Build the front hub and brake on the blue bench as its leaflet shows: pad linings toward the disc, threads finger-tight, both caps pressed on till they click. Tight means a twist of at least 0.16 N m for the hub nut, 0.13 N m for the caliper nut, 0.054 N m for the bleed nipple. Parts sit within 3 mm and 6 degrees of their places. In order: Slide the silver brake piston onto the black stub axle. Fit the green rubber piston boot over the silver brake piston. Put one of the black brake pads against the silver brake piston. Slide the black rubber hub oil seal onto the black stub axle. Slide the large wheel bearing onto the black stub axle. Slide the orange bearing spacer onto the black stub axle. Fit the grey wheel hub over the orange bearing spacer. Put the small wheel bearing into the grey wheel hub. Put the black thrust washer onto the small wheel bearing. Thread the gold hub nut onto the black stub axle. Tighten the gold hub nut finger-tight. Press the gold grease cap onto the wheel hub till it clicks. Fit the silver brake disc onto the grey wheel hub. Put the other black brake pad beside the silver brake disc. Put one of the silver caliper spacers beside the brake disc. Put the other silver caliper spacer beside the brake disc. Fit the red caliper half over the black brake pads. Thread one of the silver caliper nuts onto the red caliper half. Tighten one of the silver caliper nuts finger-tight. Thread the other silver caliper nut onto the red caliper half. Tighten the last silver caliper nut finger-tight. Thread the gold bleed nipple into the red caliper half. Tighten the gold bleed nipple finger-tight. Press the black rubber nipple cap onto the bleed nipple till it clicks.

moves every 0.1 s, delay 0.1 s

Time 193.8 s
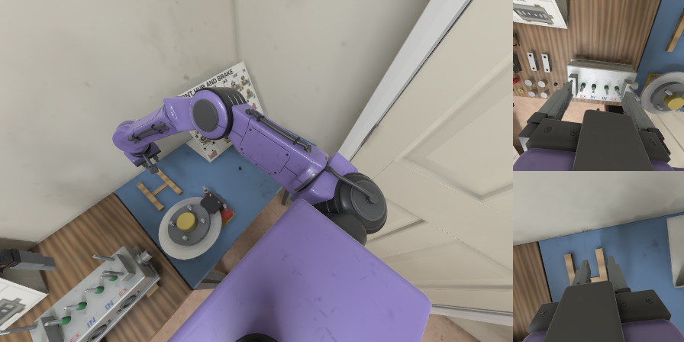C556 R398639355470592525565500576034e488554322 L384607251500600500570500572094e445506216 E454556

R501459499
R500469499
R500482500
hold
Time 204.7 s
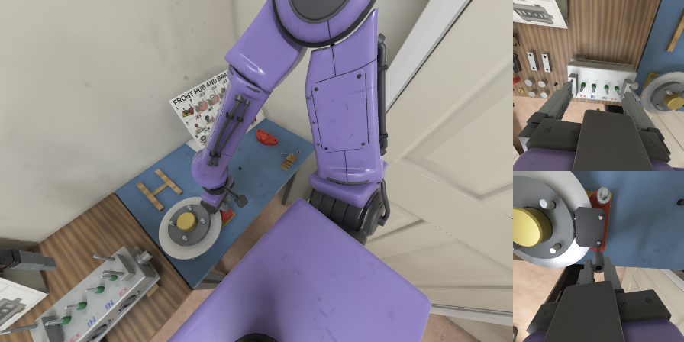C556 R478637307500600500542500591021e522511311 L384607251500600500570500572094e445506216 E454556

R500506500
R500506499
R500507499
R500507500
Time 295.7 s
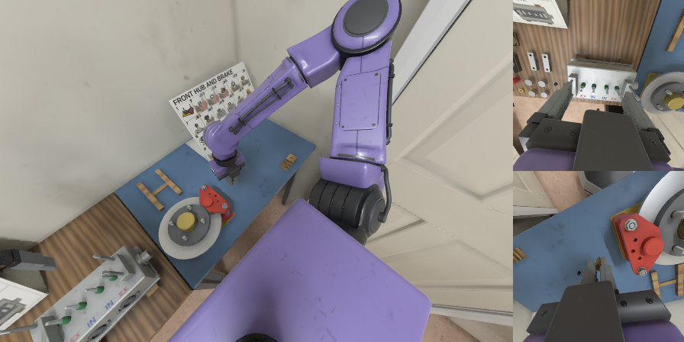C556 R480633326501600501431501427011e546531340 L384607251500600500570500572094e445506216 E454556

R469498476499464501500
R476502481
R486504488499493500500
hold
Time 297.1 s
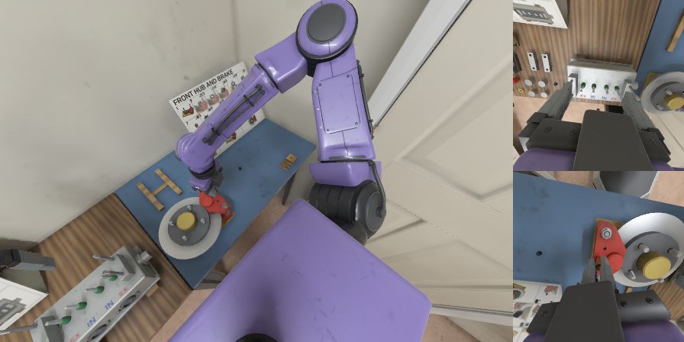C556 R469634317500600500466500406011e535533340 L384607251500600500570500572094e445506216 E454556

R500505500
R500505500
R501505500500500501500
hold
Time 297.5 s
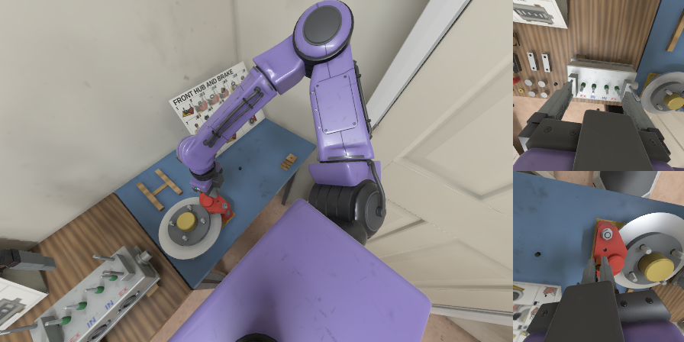C556 R469636317500600500465500406011e534533341 L384607251500600500570500572094e445506216 E454556

hold
hold
R501501500500522500500
R501501500500545500500e491486488
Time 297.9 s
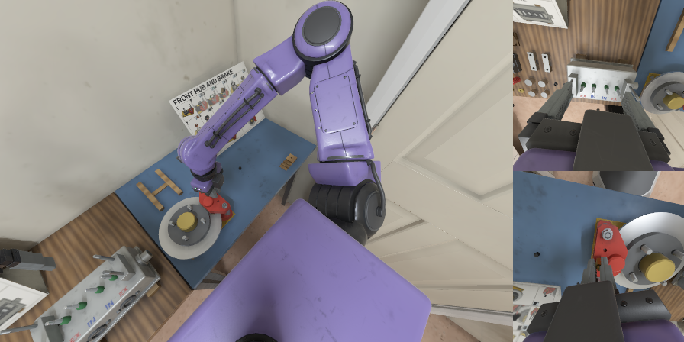C556 R469636317500600500465500406011e534533340 L384607251500600500570500572094e445506216 E454556

R501501500500563499500
R501501500500569499500
R501501500500571499500
R501501500500571499500
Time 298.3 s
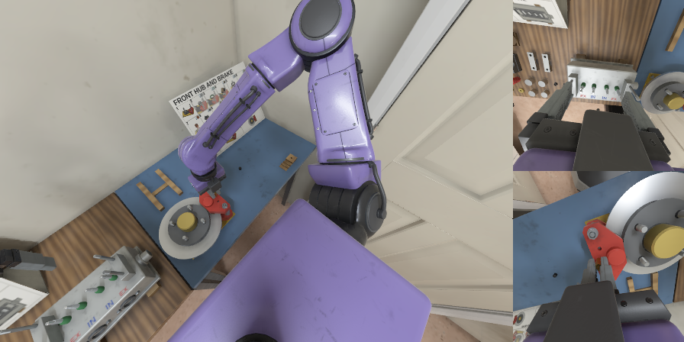C556 R469636317499600500414499448011e530525334 L384608251500600500570500572094e445506216 E454556

R501502500500571499500
R501502500500571499500e481479469
R501501501500571499500
R501501501500571499500
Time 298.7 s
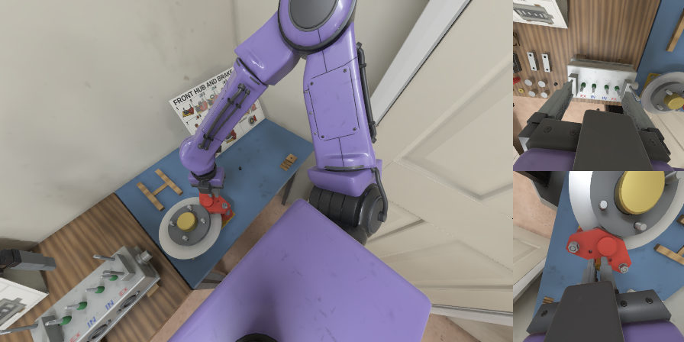C556 R469636317499600500404500526011e524518324 L384608251500600500570500572094e445506216 E454556

R501501501500571499500
R502501501500571499500
R502501501500571499500
R502501500500570499500
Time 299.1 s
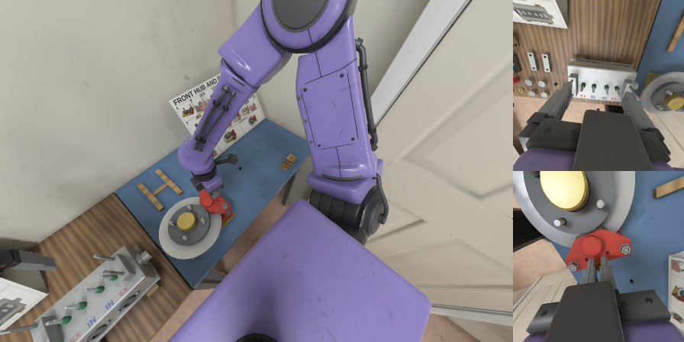C556 R469636317499600499452500588011e519513313 L384607251500600500570500572094e445506216 E454556

R502501500500570499500
R502501500500570499500
R502501500500571499500
R502501500500571499500
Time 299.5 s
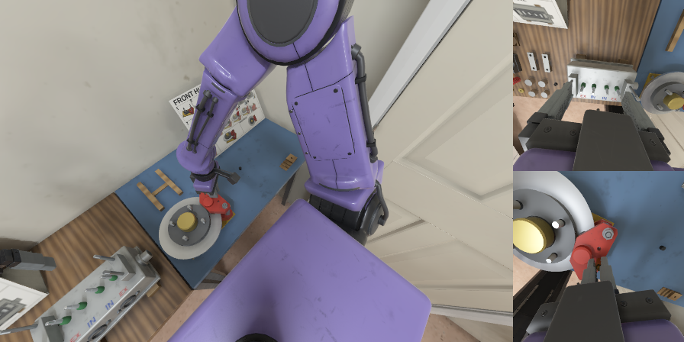C556 R469636317499600500530501595011e513511302 L384607251500600500570500572094e445506216 E454556

R502501500500571499500
R502501500500570499500e486501475
R502501500500570499500e490502483
R502501500500570499500e495501492
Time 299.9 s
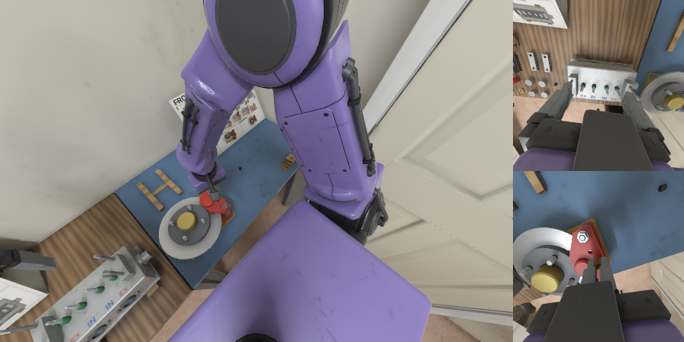C556 R469636317499600500590501544011e509511293 L384608251500600500570500572094e445506216 E454556

R502501500500571499500e498501498
R501501500499571500500e499501500
R501501500499571500500e498501499
R501501500499567500500e499501500
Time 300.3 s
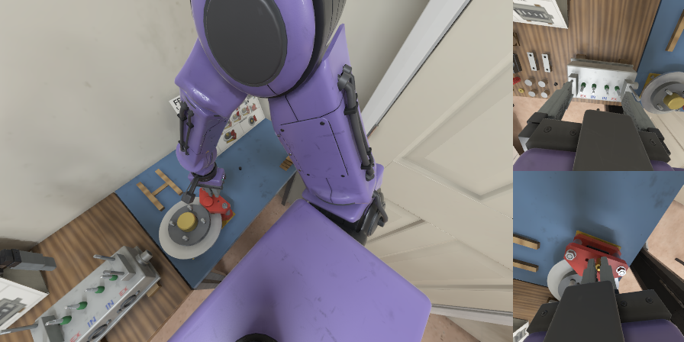C556 R469636318500600500594500466011e508511292 L384608251500600500570500572094e445506216 E454556

R501501500500548500500e499500501
hold
R501501500500509500500
hold
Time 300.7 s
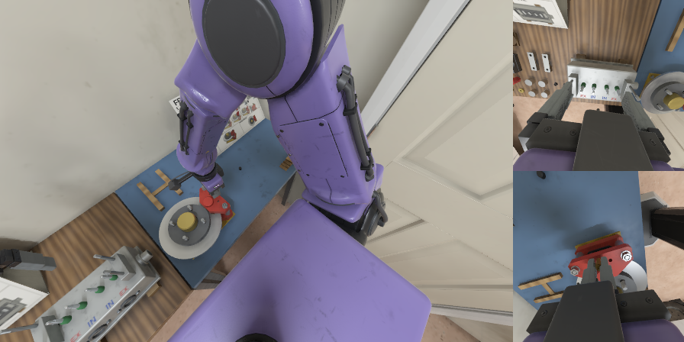C556 R469637317500600500565500424011e508511293 L384608251500600500570500572094e445506217 E454556

hold
hold
R501501500500499500515
R501501500500499500510
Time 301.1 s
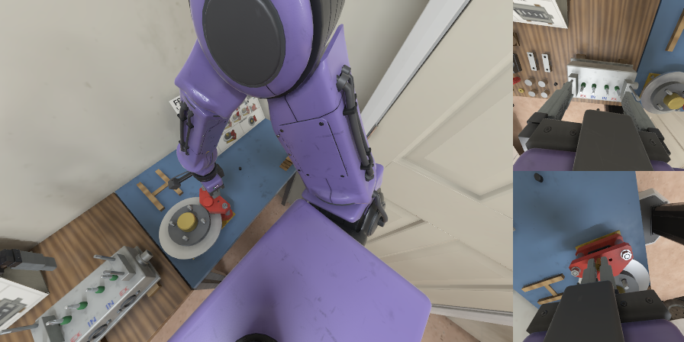C556 R469637317500600500564500423014e508511293 L384608251500600500570500572094e445506216 E454556

R500501500
hold
R500500499500488500500
R500500499500467500500
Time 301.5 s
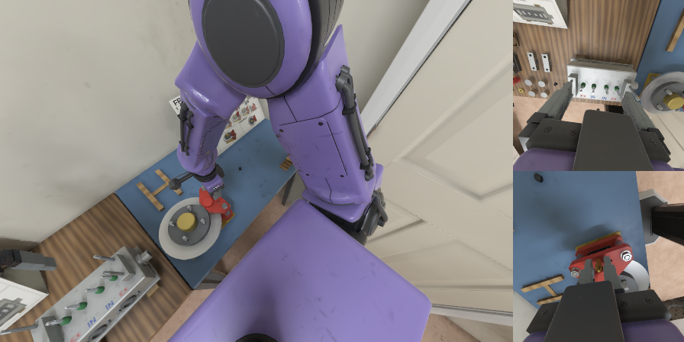C556 R469637317500600500564500423021e508511293 L384608251500600500570500572094e445506216 E454556

R500500500500446500500
R500500500500434500500
R500499501500431500500e516502530
R500500500500430500500
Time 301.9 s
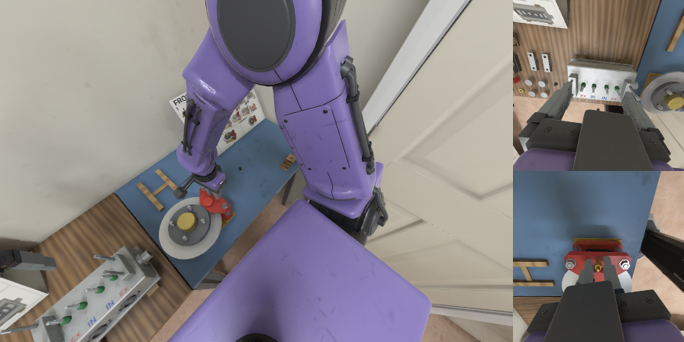C556 R469637317500600500596500471021e512511300 L384608251500600500570500572094e445506216 E454556

R500499500500430500500
R500500500501430500500
R500500500501430500500e517508533
R500500500501430500500
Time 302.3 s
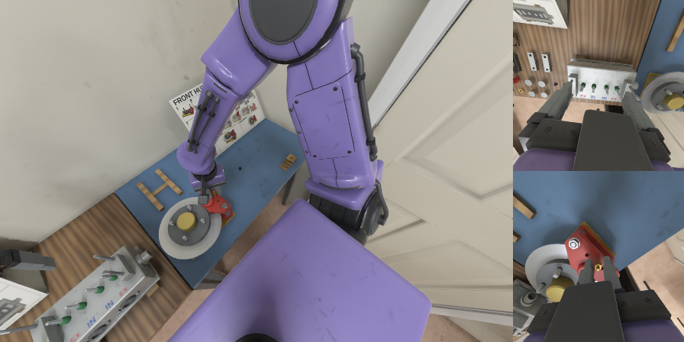C556 R469636317500600500587500549021e517513310 L384607251500600500570500572094e445506216 E454556

R500500500500430500500
R500499500500430500500
R500500500500430500500
R500499500500430500500e519520535
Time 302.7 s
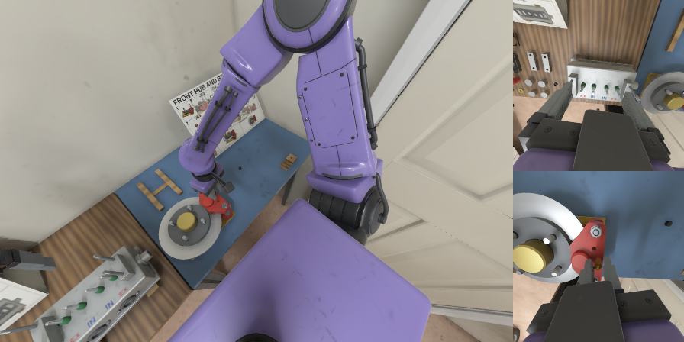C556 R469636317500600500525500597021e523517322 L384607251500600500570500572094e445506216 E454556

R500500500500430500500
R500500500500430500500
R500500500500430500500e517526530
R500500500500430501500
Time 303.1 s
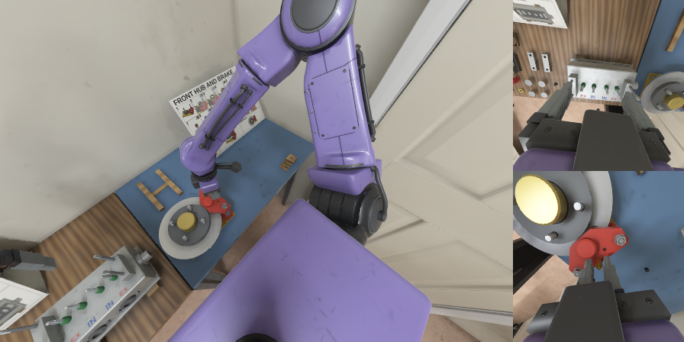C556 R469637317500600500447500585021e529525333 L384608251500600500570500572094e445506216 E454556

R500500500500430501500
R500500500500430501500e514526522
R500500500501430500500
R500500500501430500500e512526519
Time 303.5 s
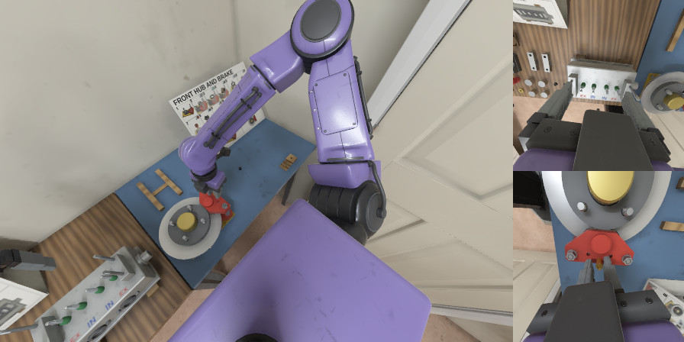C556 R469636317500600499402500521021e534533341 L384608251500600500570500572094e445506216 E454556

R500500500500430500500
R500500500500430500500
R500499500500430501500
R500499500500429501500e509522511
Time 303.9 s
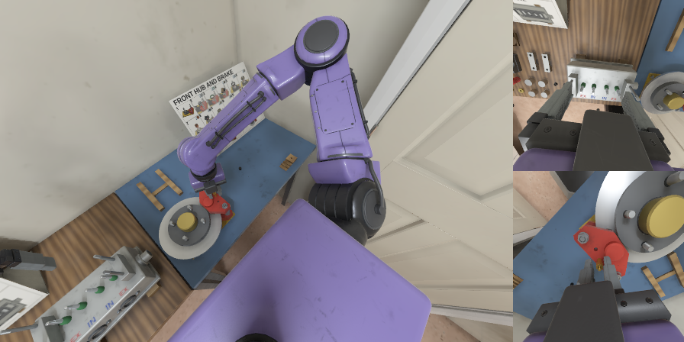C556 R469636317500600500417500445021e537541345 L384608251500600500570500572094e445506216 E454556

R500500499500441501500
R500500500500463500500
hold
R500500500
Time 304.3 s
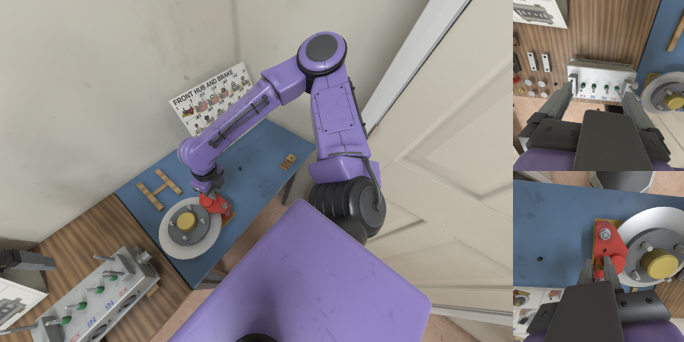C556 R469636317500600500464500407021e539546348 L384608251500600500570500572094e445506216 E454556

R500500499500499500487
hold
hold
hold
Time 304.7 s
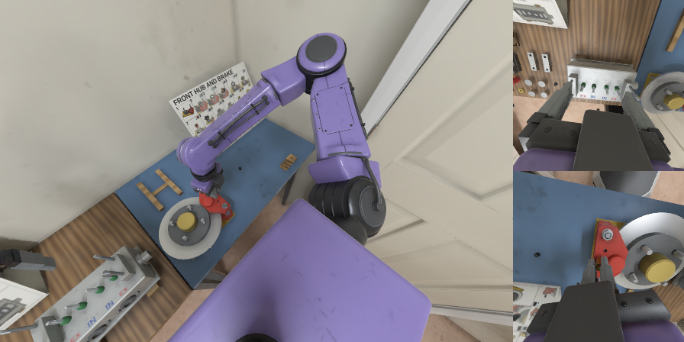C556 R469636317500600500466500406011e539546348 L384608251500600500570500572094e445506216 E454556

R500500500500512500496
R500500500500534500500e497492496
R500500500500554500500
R500500500500566500500
